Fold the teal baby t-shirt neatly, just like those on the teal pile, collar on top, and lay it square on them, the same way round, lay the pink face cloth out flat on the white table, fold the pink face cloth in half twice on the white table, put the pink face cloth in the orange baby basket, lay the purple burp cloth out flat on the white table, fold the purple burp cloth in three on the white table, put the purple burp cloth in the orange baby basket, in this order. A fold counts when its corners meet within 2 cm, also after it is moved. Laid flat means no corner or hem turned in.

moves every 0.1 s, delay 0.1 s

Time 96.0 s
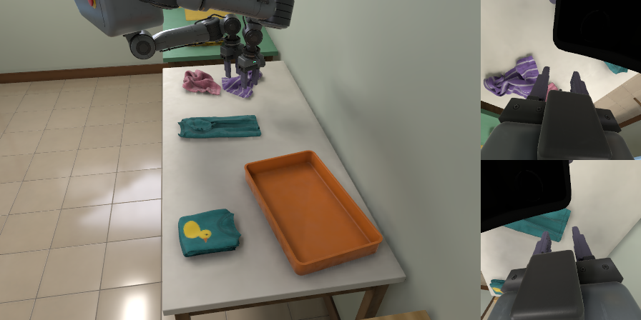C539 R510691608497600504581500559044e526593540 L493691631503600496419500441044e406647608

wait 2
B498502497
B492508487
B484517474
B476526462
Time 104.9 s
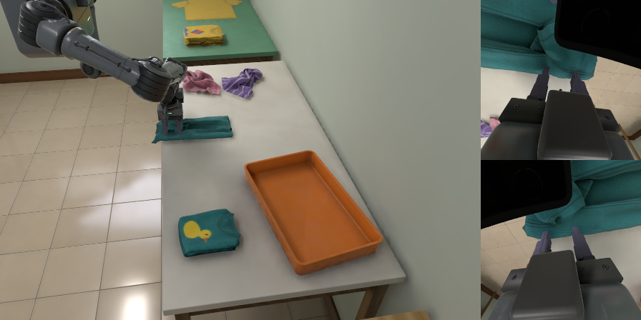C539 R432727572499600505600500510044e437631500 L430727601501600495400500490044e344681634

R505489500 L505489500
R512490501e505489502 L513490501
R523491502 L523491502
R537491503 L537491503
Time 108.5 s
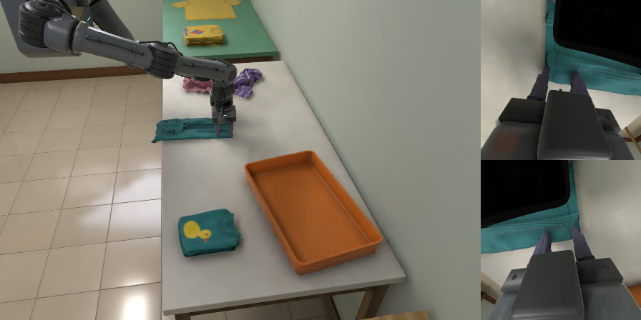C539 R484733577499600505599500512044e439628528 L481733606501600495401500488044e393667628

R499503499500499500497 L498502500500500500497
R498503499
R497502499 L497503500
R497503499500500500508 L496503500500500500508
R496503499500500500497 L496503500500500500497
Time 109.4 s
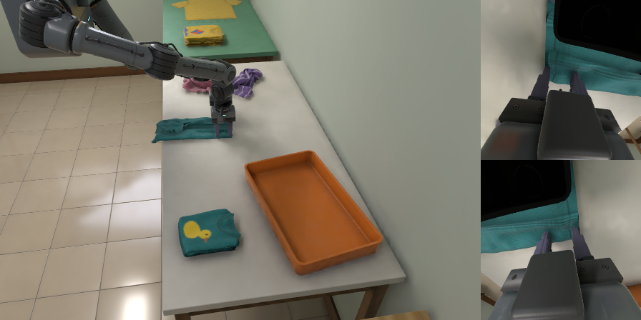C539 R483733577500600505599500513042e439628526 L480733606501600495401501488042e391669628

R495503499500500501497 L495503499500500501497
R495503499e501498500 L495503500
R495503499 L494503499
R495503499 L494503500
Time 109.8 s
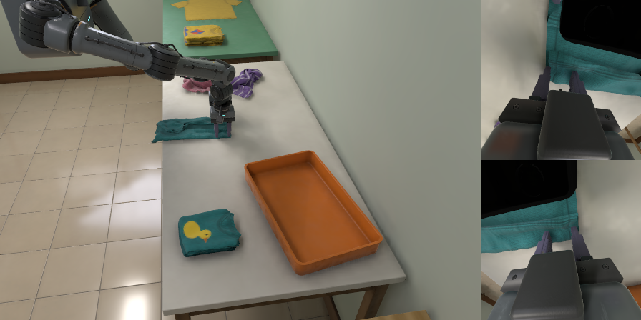C539 R483733577500600506599500513040e440627525 L479733606501600495401500488040e391669628

R494503499 L495503500500500500497
R495503499499500500497 L495503500
R494503499 L495503500500500501497
R495503499500500501497 L495503500
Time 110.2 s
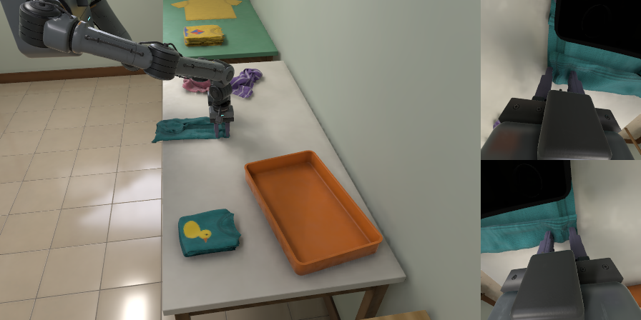C539 R482733577500600505599499512033e440627525 L478733606502600494401501488033e389669628

R495503499 L495503499500500501497
R495503499500500501497
R495503499 L495503500500500500497
R495503499499500500497 L495503500
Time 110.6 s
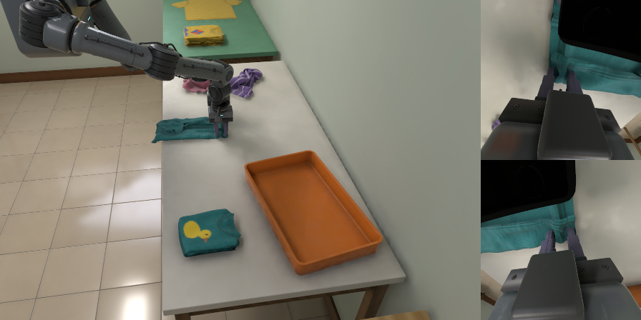C539 R481733577499600506599500513027e440627524 L478733605501600494401500488027e389670628

R494503499 L495503500501500501497
R496503499500500501497
L496503500500500501497
R497503499500500500497
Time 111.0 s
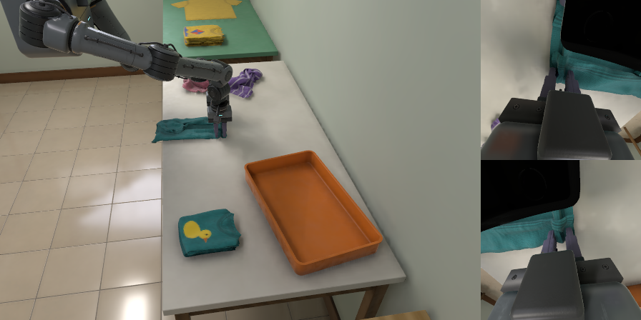C539 R480733577500600505599500513022e440627523 L477733605501600495401500488022e388670628

L497503500500500500497
R497503499500500501497
L497503500500501501497
R497503499499500500497
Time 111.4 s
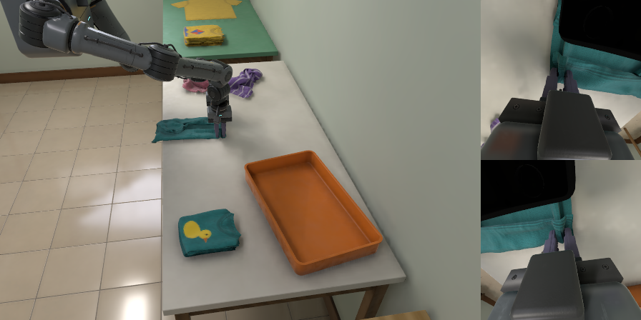C539 R480733577500600506599500513017e440627523 L477733606502600495401501487017e388670628

L497503499500500501497
R497503499500500501497
L497503500500500500497
R497503499500500500497
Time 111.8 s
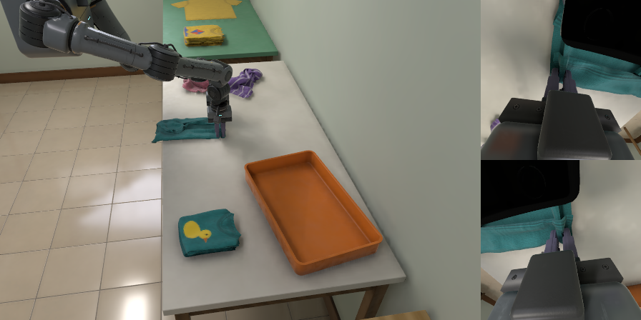C539 R480733577500600505599500513013e440627523 L477733605501600494401500488012e388670628

L497503499500500501497
hold
hold
R497501499500500501495 L497501500500500500497
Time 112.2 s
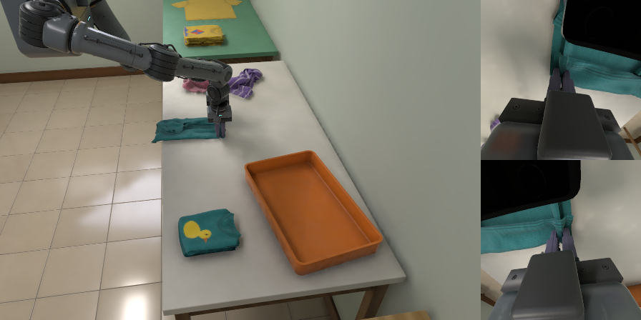C539 R480733577500600506599499513011e440627523 L477733605501600494401500488007e388670628

R497499499 L497499500
R498497499500500501497 L497497500
R499495499 L499495499
R500494500 L500494499500500500497
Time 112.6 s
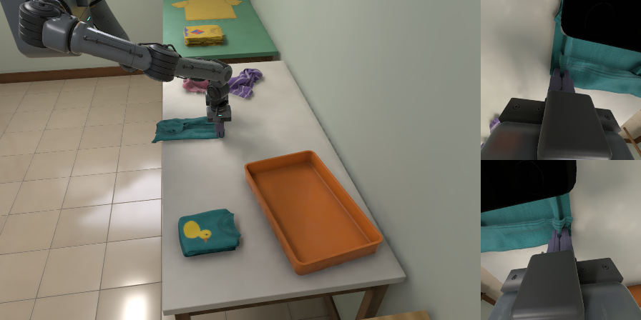C539 R479732577499600506599500513005e440627522 L476732606501600494401500488006e387671628

R499493500 L499494500
R498493500 L498493500
R498492499 L498492500
R498490499501500500500 L498491500499501500500
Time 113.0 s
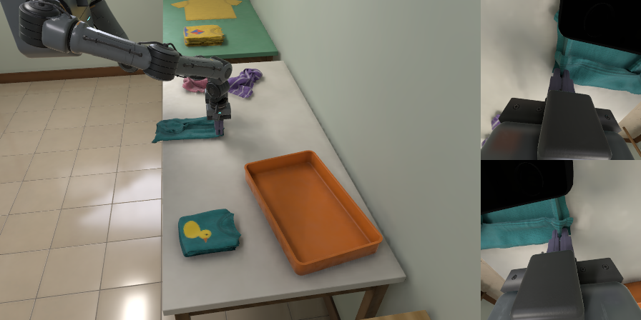C539 R479729577499600506599500512005e441625520 L475728605501600494401500487006e386671628

R498489500 L497490500
R496489499501500499500 L496488499500500499500
R495487500501500498500 L495487499500500498500
R492485499501500497500 L492485500500500497500
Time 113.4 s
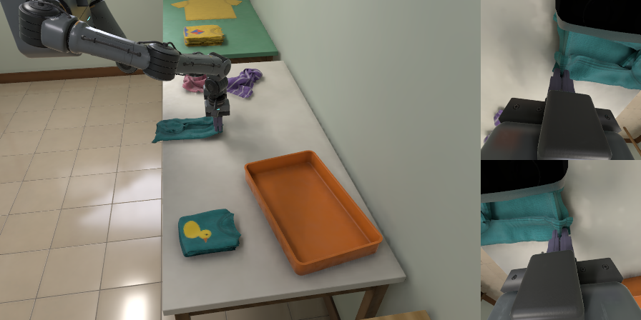C539 R478724577500600507599499512005e442623516 L474724605502600493401501488006e385672627

R489483499501501495500 L490483499500500495500
R486481498501501494500 L487482499500501494500
R483481498501500494500 L484482498500501494500
R482484498502500493500 L482483498500501492500
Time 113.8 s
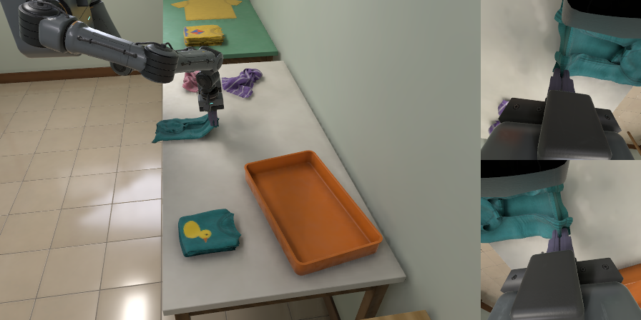C539 R473717576507599509599492511005e442621507 L470717605509599493401508488006e378675628

R480487498502500491500e498494479 L481486499500501490500
R477488498503500488500 L478488499500501488500
R476489497503500485500 L476489498500501486500
R474490497503500485500 L474490497500501484500
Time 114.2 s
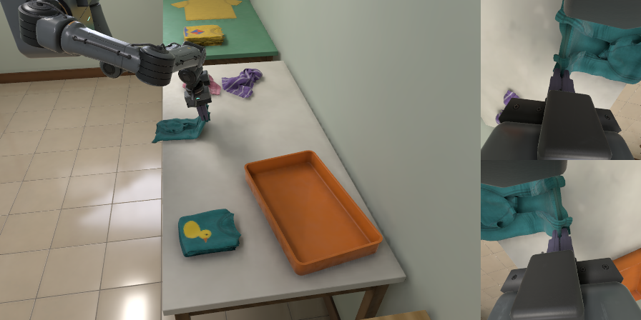C539 R464710575521597512597477511005e441618498 L461710604524597493403523490006e364679633

R472492498503500485500 L474492497500501484500
R474495499503499485500 L476495498500501485500
R477499498503499486500 L478497497500501485500
R482500498502500488500e498508501 L482499497500501488500
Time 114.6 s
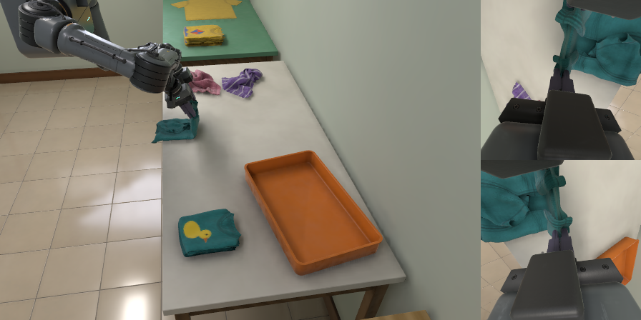C539 R452706574543589517589455510005e439621492 L450706603546589493411545491005e353680656

R487501499501500491500 L487502500500501492500e527472554
R490502499501500493500 L490502497499501494500e531474537
R490503498501500494500 L490503497500501494500e539470531
R491502499501499494500 L491503498500500494500e546468522
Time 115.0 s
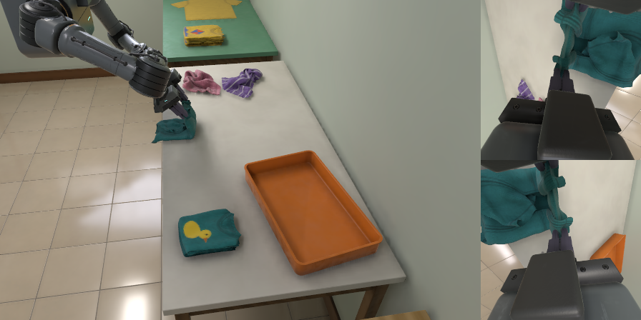C539 R446707573555581519581442509005e438624493 L442706601558581492419557492005e365667684

R492502499501499495500 L491504501500500495500e545469514
R494502499501500497500 L494503504501500497500e528479507
hold
hold
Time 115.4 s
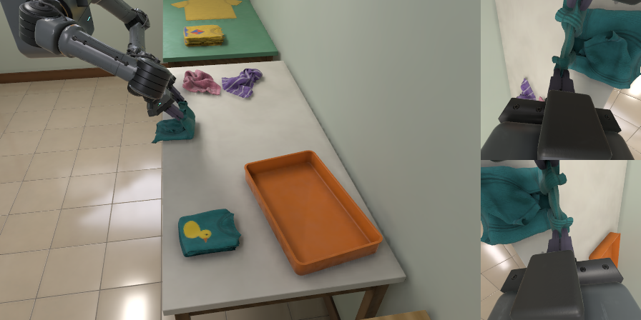C539 R442708573561577521577437508005e438625494 L439707602564576492423564492005e382654691

hold
hold
hold
hold
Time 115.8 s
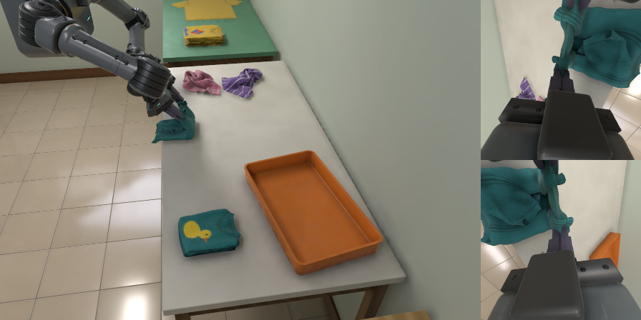C539 R442708573561577521577437508005e438625494 L439707602564577493423563492005e382655691

hold
L501500500e495507496
Le487514492
Le484516490
L500500500500500499500e484516489
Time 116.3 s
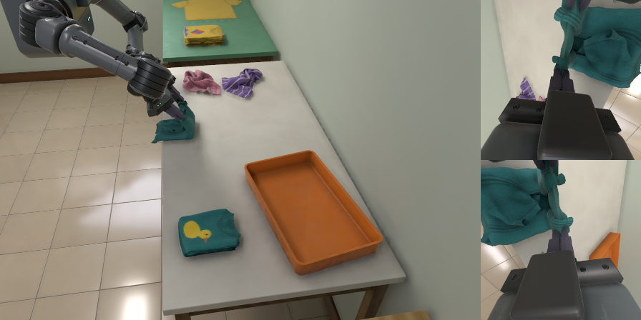C539 R442708573561577521577437508005e438625494 L439708602564577493423563492005e378658689

L502500500e482517487
Le480517485
Le477517484
L500500500e474517482
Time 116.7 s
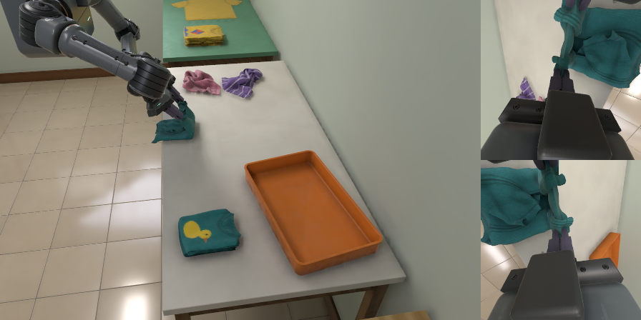C539 R442708573561577521577437508005e437625494 L439708602564577492423563492005e369666683

Le472517479
Le470517476
Le468516474
Le467513471
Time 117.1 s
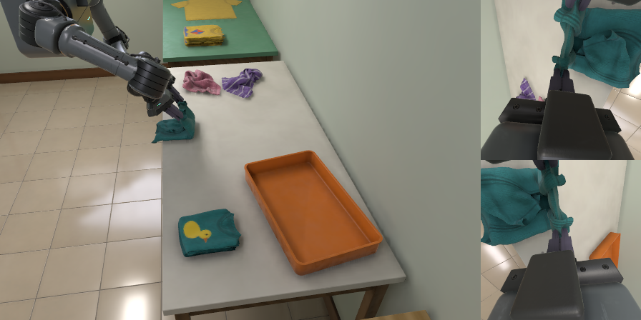C539 R442708573561577521577437508005e438625494 L439707602564577492423563492005e356673674

R500499500500500499500 Le466511467
Le466509464
R495502500500500497500 L496502500500500497500e465504473
R485506499501499491500 L486506499501500490500e464496496
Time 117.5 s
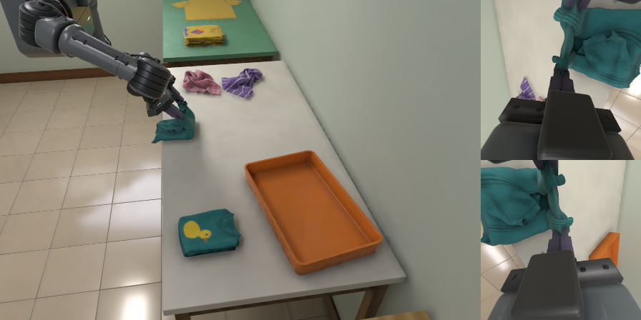C539 R442708573561576521577436508005e437625494 L439708602564577492423563492005e341679660

R478510499502499487500 L479509499501500486500e467491514
R480509498503499487500 L478509499500501486500e474490518
R484509498502500489500 L483509498500501488500
R487509498501500490500 L486509498500501490500
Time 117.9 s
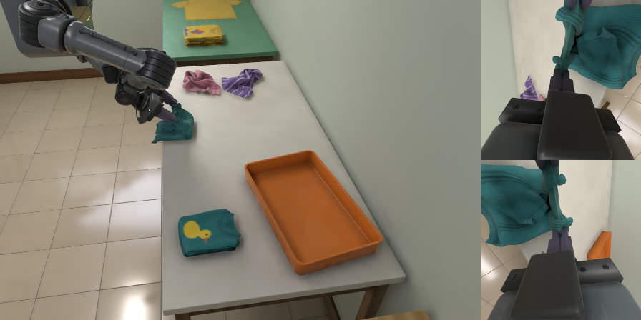C539 R434711572572565524565425507005e441624507 L431711601576565493435576493005e327676662

R487510497501500492500 L487510498500501492500
R489510499501499493500 L488510499501501493500
R491510499501500494500 L491510499501500493500
R492509499501500494500 L492510499501500494500
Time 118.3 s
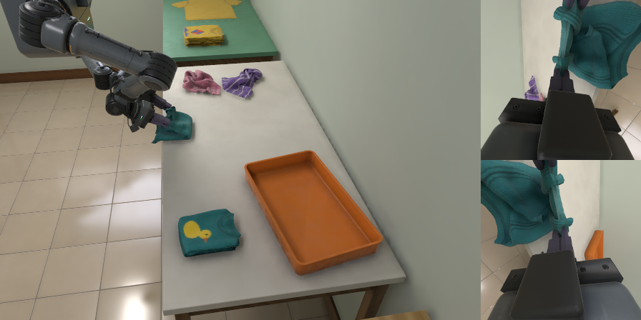C539 R429715572580555525555417506005e439631516 L426715600584554492445583494005e322673666

R493509499500500495500 L493509499500500495500
R494508499500500495500 L494508500500500496500
R495507499501500495500 L495507500500501496500
R496507499501499496500 L496506500500501496500
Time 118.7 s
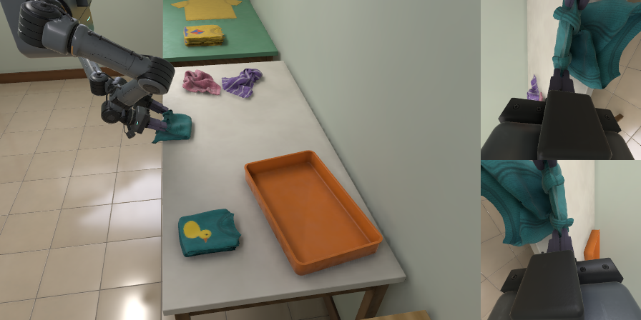C539 R425719571584547526548412505005e435637521 L422719600588548492452588495005e320672666

R496507501500499497500 L497507500501500496500
R497506500500500497500 L497507500501500497500
R497504499 L497505499500500498500
R499502500500500499500
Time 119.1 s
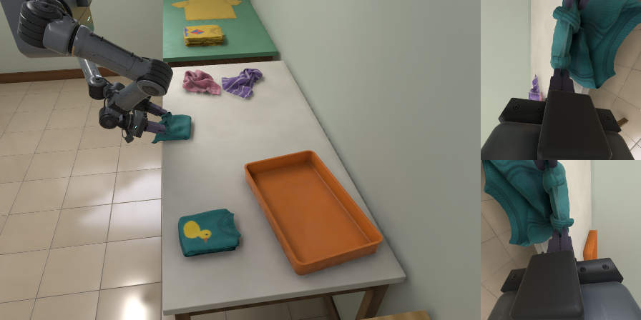C539 R424722571586543527543410505005e433641525 L421722600590543492457590496005e320672666

R500501500500500499500
hold
hold
hold
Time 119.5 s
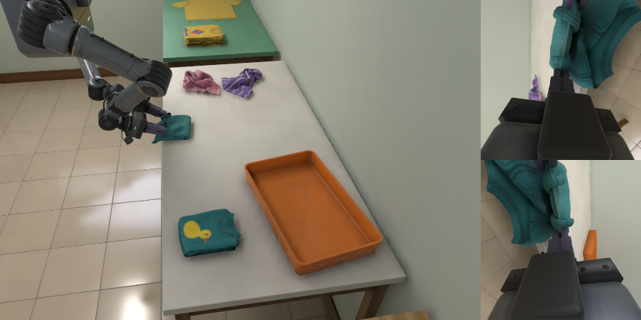C539 R423723571587542527542409505005e432642525 L420723600590542492457590496005e319672666

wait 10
R500500500500500500523 L500500500500500499523
hold
R500501500 L500501500500500500500
hold
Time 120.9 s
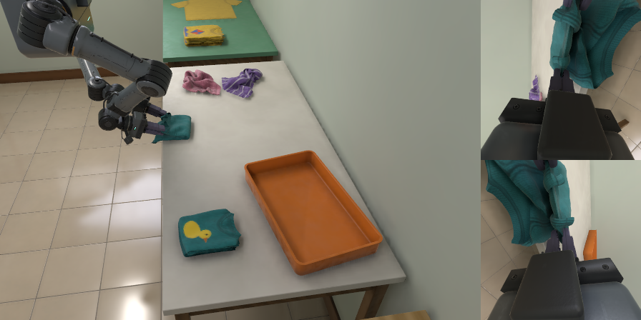C539 R423723571587542527542409505017e433642525 L420723600591542492458591496005e319672666

R500500500
hold
hold
hold
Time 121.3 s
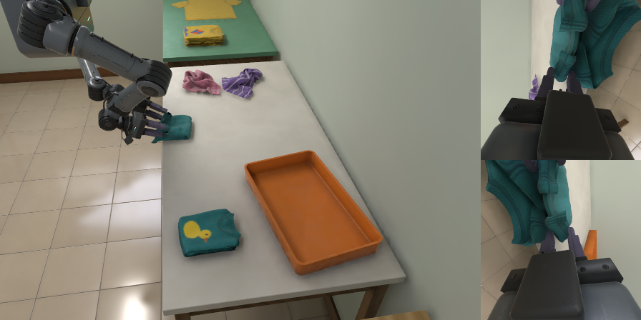C539 R423723571587542527542409505028e432642525 L420723600591542492458591496028e319672666

R500501500
hold
L500501500
hold
R499500500 L499500500
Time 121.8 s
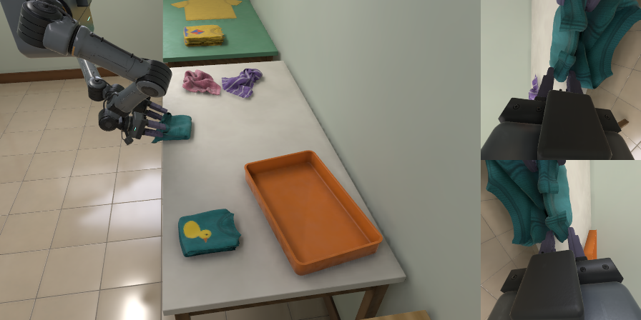C539 R423723571587542527542409505028e432642526 L420723600591542492458591496028e320672666

R497500500 L497499500
R495500499 L495499500
R492499499500500499500 L492500499500500499500
R489499499 L489499498
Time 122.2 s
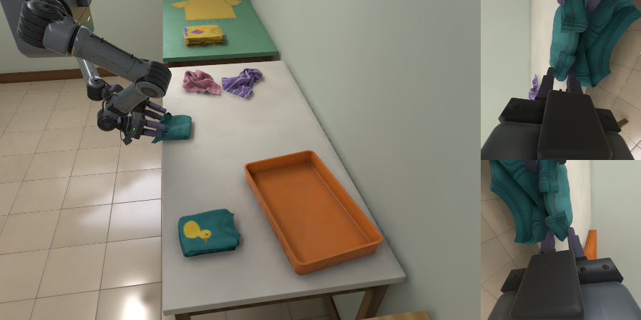C539 R422723571587541527542409505028e432643525 L419723600591541492458591496028e319672666

R486499499 L486499498
R485499498 L486499499
R486499498 L486499499
R489500500 L486499498500500499500
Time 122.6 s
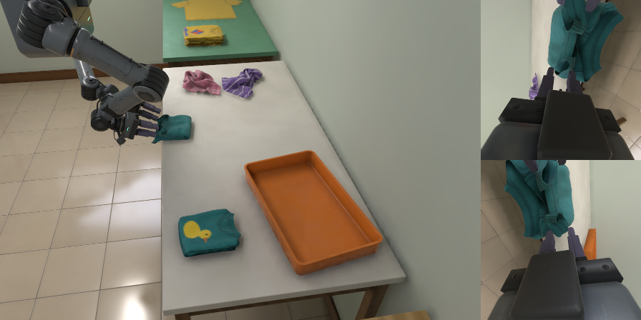C539 R416723570587541527541409505028e430646525 L413723599591541492459591496028e316671666

R493501500 L486500498
L487501499500500499500
L493500500
hold
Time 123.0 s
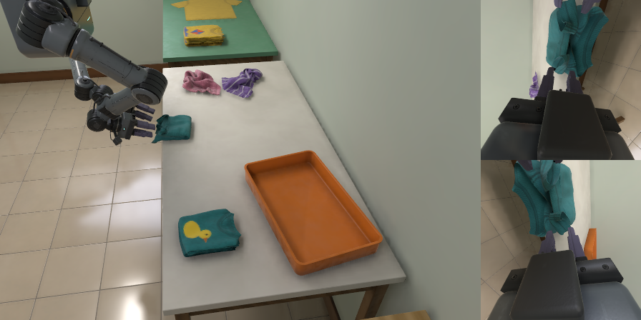C539 R413723570587541527541409505028e428648525 L407723599591540492460591496028e312669666

hold
hold
B499500500
B490499500
B476497500
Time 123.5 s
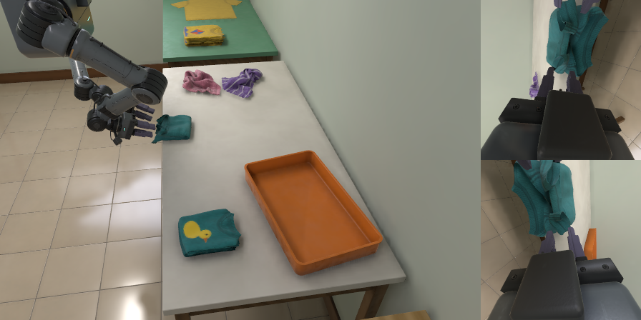C539 R413723570587541527541409505028e428648525 L407722599591540492460592496028e312669666

B462496500
R494501499 B456496501
B459496501
B472497500
